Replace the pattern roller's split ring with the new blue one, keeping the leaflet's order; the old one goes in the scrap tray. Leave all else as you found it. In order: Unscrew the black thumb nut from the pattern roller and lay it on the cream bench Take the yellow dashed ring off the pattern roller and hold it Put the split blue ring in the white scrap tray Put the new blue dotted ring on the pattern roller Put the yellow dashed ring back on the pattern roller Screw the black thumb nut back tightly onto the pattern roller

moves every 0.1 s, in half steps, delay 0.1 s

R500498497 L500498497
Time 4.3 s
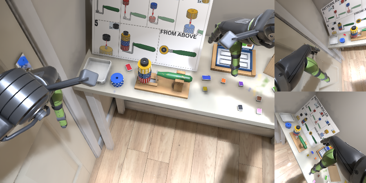C557 R554625360500600499468501595096t515488623i521606624m504606625r487607622l472604602e620617311 L452622325500600500531500405096t515512623i521394624m504394625r487393622l472396602e412595245

hold
Ri501500500r500489501l500498501
Ri502500500m501500500r500458494l502476507
Rm502500500r502436467l506446496
Rm502500500r503447447l507438468
Ri501500500r502476454l504461454
Rr501496475l501488464
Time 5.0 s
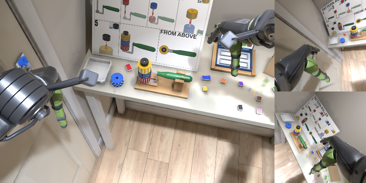C557 R554625360500600499468501595096t515488623i523606624m506606625r490540582l478542588e620617311 L452622325500600500531500405096t515512623i521394624m504394625r487393622l472396602e412595245

Rl501500483
Rr500500497l501500495
Rl501500496
Rl500500498 Li501500500r500511501l500502501
Rr500500499 Li502500500m501500500r500542494l502524507
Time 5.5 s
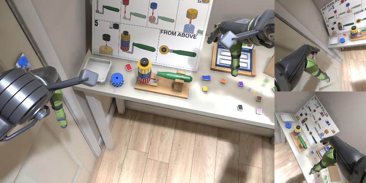C557 R554625360500600499468501595096t515488623i524605624m506606625r490540567l479539560e620617311 L452622325500600500531500405096t515512623i521394624m504394625r487393622l472396602e412595245

Lm502500500r502564467l506554496
Lr503553448l507562468
Li501500500r502525453l504539454
Lr501504475l502513462
Ll500499484
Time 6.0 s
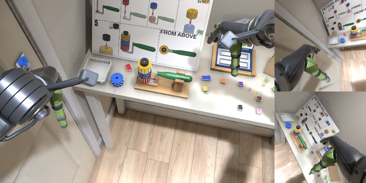C557 R554625360500600499468501595096t515488623i524605624m506606625r490540566l479539560e620617311 L452622325500600500531500405096t515512623i523395624m506394625r490460571l478462570e412595245

Rt500501500i500499500m500499500 Lt500499500i500501500m500501500r500500497l501500495
R489500492500526500500t500512501i500485501m500488500 L504506487500502500500t500488501i500515501m500512500l501500497
R469506480500566500500e458470520 L507520470500508500500i500515501
R453510471500592500500t500514501i500487500m500488500e441436523 L510536453500512500500t500486501i500513500m500512500l500500499
R449510469501600499500t500511500i500489500m500488500e422416522 L511548438501514499500t500489500i500504500m500512500
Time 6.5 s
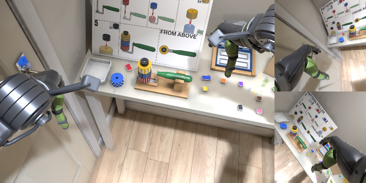C557 R550627358499600498499502600080t515499624i524592625m506596625r490540566l478539560e613611314 L454625322500600500528500404080t515501624i524409625m506404625r490460566l479461560e409598242

R452508472501598499500t500512500i500488500m500488500e411404513 L514552432501516499500t500494500i500505500m500505500
R455508472503596500500t500513500i500488500m500488500e408392499 L518550433500518500500t500495500m500505500
R460510475503594500500t500512500i500489500m500488500e402392485 L518550436500518500500t500494500i500504500
R510494507500472500500t500510500i500495500m500490500e528534503 L501500499500502500500t501483499i500507500m500508499r500500497l501500498
Rt500502500i500496500m500495500 Lt501474497i499512499m500512498l501500497
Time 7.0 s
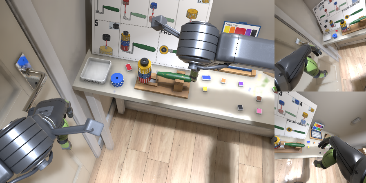C557 R538630351500600499572501570045t515516624i524575625m506578625r490540566l479539560e596592315 L456633312500600500520500402061t515490624i524415625m506413625r490460566l479461560e406601236

Rt500502500m500497500 Lt501476496i499512499m500513498r500500497
Ri500498500 L500500497t501486497r500500497l501500497
Rt500504499i500497499m500497499r500501498l500500498 Lr500500497
Rt500508499i500496500m500495499r500500497l501500497 Lt499525503i501489501m501489502r500500502l500500502
Rt500501500i500501500m501500500r500500501l501500500 Lt498527504i501487501m501488502
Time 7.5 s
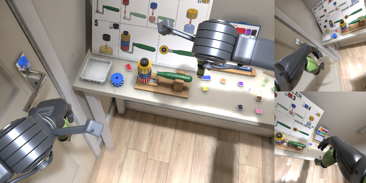C557 R542629354500600499549501587036t515521624i524571625m506572625r490540565l478539559e602599316 L456633312500600501519501402023t517465621i523428624m506427623r490461561l479461556e406601236

Rm500501501r500500502 L500498497
Rr500500502l500500502 Lm500496500r500500502l500500502 B502498501
Rm500501500 Lt500502500r500499501 B507492505
Lr500499501 B516484512
B525475518
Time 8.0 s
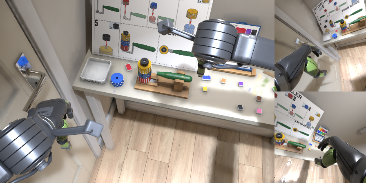C557 R542628355500600499548501588036t515521624i524573625m506572625r490540566l479539559e603599321 L456633313500600501520501402062t515492625i524415625m507415625r490460566l479461559e408601238

B533468523
B539461528
B543458531
B545456532
B546455533
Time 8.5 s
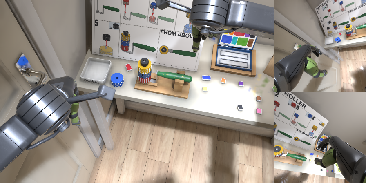C557 R540629382500600499539501592036t515521624i524573625m506573625r490540566l479539559e603599355 L459633331500600501530501405062t515492625i524415625m506415625r490460566l479461560e418601252

B544457532
B541459530
B535465526
B529471521
B521479515
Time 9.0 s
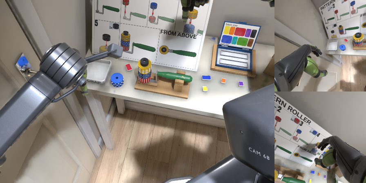C557 R535629410500600499528502596036t515521624i524573625m506573625r490540566l479539559e601599387 L460634350500600500540500408062t515492625i524415625m506415625r490460566l479461560e427601265

B512488509
hold
hold
hold
hold
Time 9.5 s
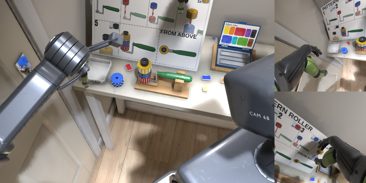C557 R533628414500600499526501597036t515521624i524573625m506573625r490540566l479539559e600599392 L459633353500600501542501409062t515492625i524415625m506415625r490460566l479461560e428601267

hold
hold
hold
hold
R490506485500540500500e463454486
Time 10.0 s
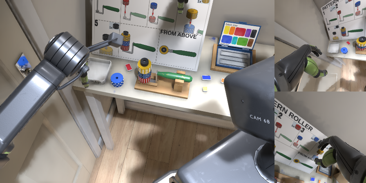C557 R533629415500600499526501597036t515521624i524573625m506573625r490540566l479539559e600599392 L459634354500600500542501409062t515492625i524415625m506415625r490460566l479461560e428601268

R477514475500582500500e422412468 L501498499
R474514472501600499500e403408456
R474512472500602500500e401430450
R477514472501600501500e402452448
R479516470501598501500e406470450
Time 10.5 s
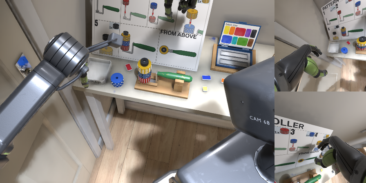C557 R526633409500600499586501551037t515521624i524573625m506573625r490540566l479539559e576579381 L459634354500600501542501409062t515492625i524415625m506415625r490460566l479461560e429602268

R479516470500600500500e408486451
R479516470500600500500e413498454
R477516469499600501500e425508457
R479518468500600503500e452518478
R479516470501598504500
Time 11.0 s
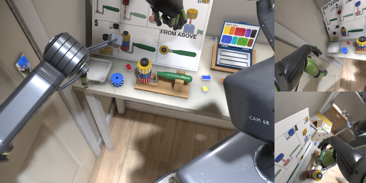C557 R519638401500600500592500460037t515521624i524573625m506573625r490540566l479539559e556579370 L459634354500600501542501409062t515492625i524415625m506415625r490460566l479461560e429601268

R477518472499600501500
R479518473497600503500e534534545
R479520470497600503500e564528557
R480518472499600501500e584524557
R479516470500600503500e588512547
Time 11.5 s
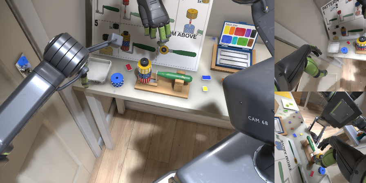C557 R512643394500600501522501403037t515521624i524573625m506573625r490540566l479539559e567585380 L459634354500600501542501409062t515492625i524415625m506415625r490460566l479461560e429601268

R477516469499602504500e594502536
R477514469499598504500e586490520
R477518469501586504500e568482508
R479524470501568504500e545480500
R486532477499540504500e521492501
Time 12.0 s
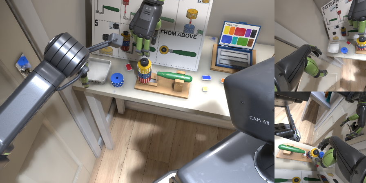C557 R505648386502600500440501420037t515521624i524573625m506573625r490540566l479539559e585582385 L459633354500600501542501409062t515492625i524415625m506415625r490460566l479461560e429602268

R491538486e503510506
R497528494
R501512496
R503500497501500501500
hold
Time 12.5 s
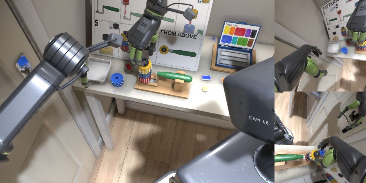C557 R503655384500600499431500428037t515521624i524573625m506573625r490540566l479539559e585583385 L459634354500600501542501409062t515492625i524415625m506415625r490460566l479461560e429601268

hold
hold
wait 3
R504496499
R506496497
hold
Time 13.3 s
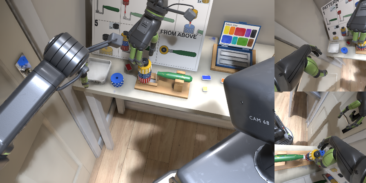C557 R503655384500600500431500428037t515521624i524573625m506573625r490540566l479539559e586583385 L459634354500600501542501409062t515492625i524415625m506415625r490460566l479461560e429601268

hold
hold
R500500500
R500502500
R500506500
R500508500
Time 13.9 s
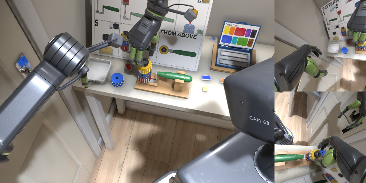C557 R503656384500600500431500428037t515521624i524573625m506573625r490540566l479539559e585584385 L459634354500600501542501409062t515492625i524415625m506415625r490460566l479461560e429601268

R500508500
R501506499
R501506499
R501504499
R503504500
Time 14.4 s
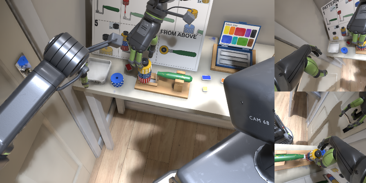C557 R503658384500600500431500428037t515521624i524573625m506573625r490540566l479539559e585585386 L459634354500600501542501409062t515492625i524415625m506415625r490460566l479461560e429601268

R503504500
R501504499
R501502499
R501502499
R504504499
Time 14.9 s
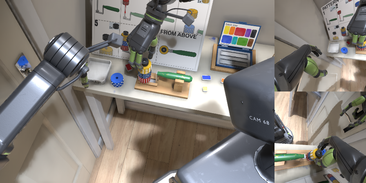C557 R503659384500600500431500428037t515521624i524573625m506573625r490540566l479539559e585585386 L459634354500600501542501409062t515492625i524415625m506415625r490460566l479461560e429601268

R504504499
R501498499
hold
R503498500
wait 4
R501494499
R501492499
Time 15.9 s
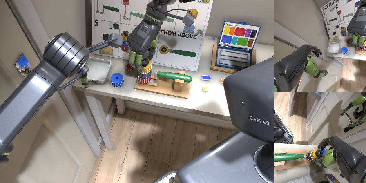C557 R503659384500600500431500428037t515521624i524573625m506573625r490540566l479539559e585585386 L459634354500600501542501409062t515492625i524415625m506415625r490460566l479461560e429601268

R501492499
hold
hold
hold
Rt500511500i500489500m500489500
Rt501510498i500496499m500496499r500500499l500500499
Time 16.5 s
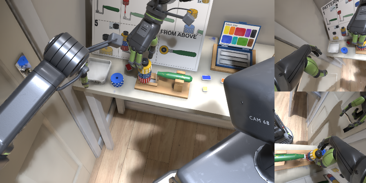C557 R503659384500600500431500428033t515522624i524571625m507571625r490540566l479539559e585585386 L459634354500600501542501409062t515492625i524415625m506415625r490460566l479461560e429601268

Rt500504500i500497500m500497500r500501500l501500500
Rt500499500i500497500m500499500r500501500l500500501
Rt501514497i499491499m499491498r500500499l500500499
Rt502526491i498486496m499486495r500500497l500500497
Rt503528489i498487495m499486494
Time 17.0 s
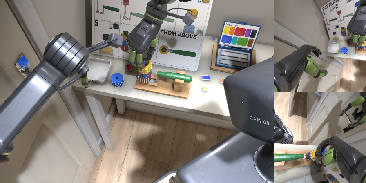C557 R503659384500600500431500428019t515530624i524564625m506565625r490540565l478539558e585585386 L459634354500600501542501409062t515492625i524415625m506415625r490460566l479461560e429601268

Rt503527489i498485495m500486494r500500497l501501497
Rt503527489r500500497l501501497
Rt504531487i498484494m500484493
Rt504530487r500500497l500501498
R503498500500494500500r500500497l500500498
R503498500500482500500i497485495l500500498
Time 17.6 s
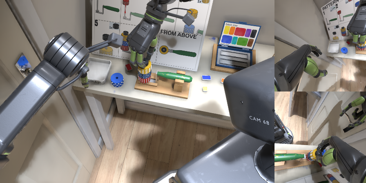C557 R503659384500600500431500428018t515531624i525563625m506565625r490540560l479540554e584585386 L459634354500600501542501409062t515492625i524415625m506415625r490460566l479461560e429601268

R501496499500472500500r500501497l500501498
R501496499500466500500
R501498499500460500500t501530487i496483494m499483493
R501498499500454500500
R501496499500446500500t497529488m500486494r499501499l500501499
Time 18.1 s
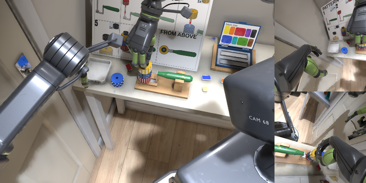C557 R503659384500600500456500410017t521531623i524564625m506563625r490541557l478541551e577591387 L459634354500600501542501409062t515492625i524415625m506415625r490460566l479461560e429601268

R501496499500438500500
R504498499499448499500t492528488i498483494m500489495r499501499e453534493
R504498499500474497500t490526489i499484494m500489495r500501500
R503498500501492499500t488525489
Rt487524490i499485495r500501500
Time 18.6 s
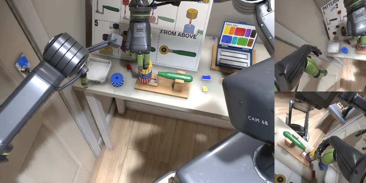C557 R503659384500600499493499400015t524532623i523564625m505562624r490542556l478542551e569596385 L459634354500600501542501409062t515492625i524415625m506415625r490460566l479461560e428601268

Rt487524490m500490495
R503496500500486500500t487524490i498486495
R503496500500460500500
R501498499500432500500t494525490i498487496m500485494
R500496497500410500500t502525490i498489496m500482493
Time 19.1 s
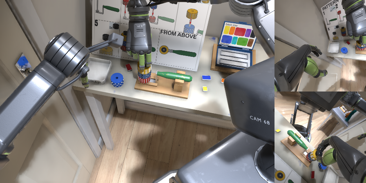C557 R503659384500600499506499400017t510532623i524562624m505567625r490543556l478542551e565597384 L459634354500600501542501409062t515492625i524415625m506415625r490460566l479461560e429601268

R500496497500398500500
R501496499501394499500t507525491i498491497
R501496499501394499500e450486457
R501496499500392497500t507524491m500483493
R503496500500394497500e489484483
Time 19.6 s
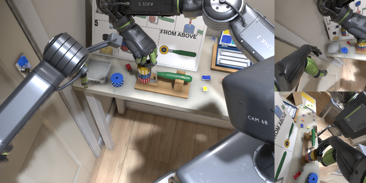C557 R502659384500600499588500452017t510531623i524561625m505566625r490543556l478542551e547598373 L459634354500600501542501409062t515492625i524415625m506415625r490460566l479461560e429601268

R503496500501394499500e510490504
R504496501500396500500t504524492i498491497m500485494e523498520
R503496500500396500500
R501496499500394500500
R500494497500394500500t503523492m501486494
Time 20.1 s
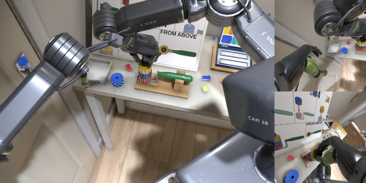C557 R503659384500600499588500548017t512531624i524562625m505565625r490543556l478542551e554593376 L459634354500600501542501409062t515492625i524415625m506415625r490460566l479461560e429601268

R501496499500396500500t503522492i498491497
R503496500500396500500t503521492
R503496500500396500500i498492497m500487495
R501496499500394500500
R501496499501396499500t503524491i498491496m499486494
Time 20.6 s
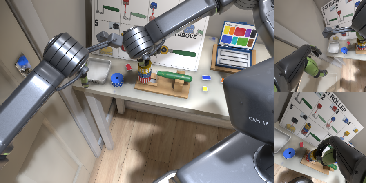C557 R502659384501600499517501598018t513530624i524562625m506566625r490543556l478542551e567588382 L459634354500600501542501409062t515492625i524415625m506415625r490460566l479461560e429601268

R503496500501396499500t504525490i498489496m499485493
R503496500500396500500t504526490m500484493
R503496500499396499500t504528489i498488496m500483493
R503496500499400499500t504529488i497487495m500483492
R503498500499412501500
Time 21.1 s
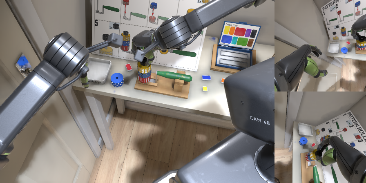C557 R503659384502600500422501562017t515531624i524562625m506565625r490543556l478542551e595592390 L459634354500600501542501409062t515492625i524415625m506415625r490460566l479461560e428601268

R503498500499422501500t503528489m500484493
R500496500499436501500
R500496500499452501500e510516504
R500496500500470500500t501528489i499488496
R501498499500486500500
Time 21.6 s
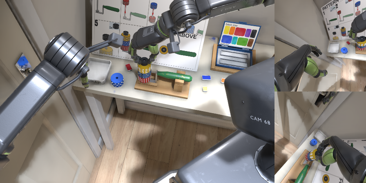C557 R503658384500600500400500507018t517530624i523562625m506564625r490543556l478542551e601597392 L459634354500600501542501409062t515492625i524415625m506415625r490460566l479461560e428601268

Rt499524491i499490497m499487495
Rt498519494i498493498m499490496
Rt498518494
Rt498517494m500490496
Rt498515495i499494498m500492496
R500498500500504500500t499506499i500498500m500496499
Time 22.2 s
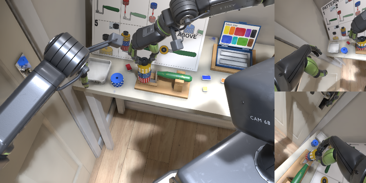C557 R503658384500600500400500504018t516530624i523562625m506565625r490543556l478542551e601598392 L459634354500600501542501409062t515492625i524415625m506415625r490460566l479461560e429601268

R500496500500510500500t500499500i500501500m500501500
R501496499500532500500t500498500i500503500m500503500
R501498499500558500500t500496500i500505500m500505500e486480494
R500498500501572501500t500493500i500509500m500508500r500498503l500498503
R500496500501584501500t500493500i500509500m501505500r500497504l500499503
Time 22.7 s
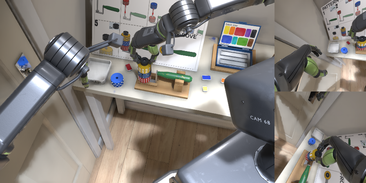C557 R503658384501600500409501541029t516525624i523568625m505570625r490543556l478542551e598594391 L459634354500600501542501409062t515492625i524415625m506415625r490460566l479461560e429602268

R500496497500592503500t500496500i500505500r500498506l501498506
R500498497500600503500l501499503
R501498499500606500500t500501500i500499500r500500503e405474474
R501498499500606500500r500500502l501499503
R501498499500608500500r500500502
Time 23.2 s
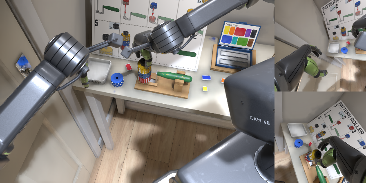C557 R502658384500600500478500597036t516521624i523572625m506572625r490540563l479540556e577588386 L459634354500600501542501409062t515492625i524415625m506415625r490460566l479461560e429602268

R503500497500608500500r500500502
R503500497499608499500r500500502l500500502
R504500499499608499500r500500502e425514465
R506500497500610500500e430506460
R503498497500606500500e445528474
